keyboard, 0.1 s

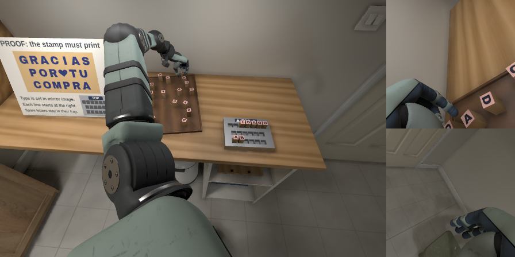R 473 377 -178, 0 100 0, 98 0 20, 81, tips 13 -10 103, 18 89 104, 3 90 105, -11 90 102. L -54 515 689, 0 100 0, -89 0 -46, 12, tips 12 -22 105, 13 -57 105, 5 -36 62, -9 -34 55. Base. Head 58 54. Camera 580, 0 81 58, 100 0 0

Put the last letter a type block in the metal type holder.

L> d4 f3 s1 z3
